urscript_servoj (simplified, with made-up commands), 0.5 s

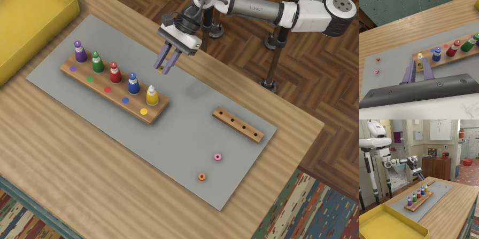R joints -46 89 80 130 126 72 -62, 732 -192 164, 67 -34 -66, -45 -89 0, 18. Torso joints 596. Camera 1439 16 1319, -44 -10 -90, -24 97 1
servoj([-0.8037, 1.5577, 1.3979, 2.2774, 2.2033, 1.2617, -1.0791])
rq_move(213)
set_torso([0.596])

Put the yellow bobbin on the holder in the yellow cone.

servoj([-0.7272, 1.5384, 1.4391, 2.1509, 2.2421, 1.2158, -1.0437])
rq_move(255)
